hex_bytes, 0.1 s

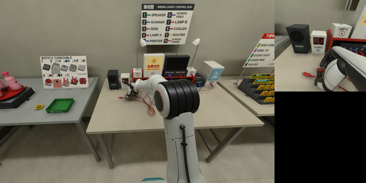R -92 604 745, -50 86 12, 22 -1 98, 8, tips 25 46 155, 25 87 157, 9 62 105, -14 57 94, -30 56 85. Base. Head -3 37. Camera 622, 0 60 80, 100 0 0

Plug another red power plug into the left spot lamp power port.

7F281580280A7FC7EFF2E800800800800800800800800800800800800800800800800800800800800
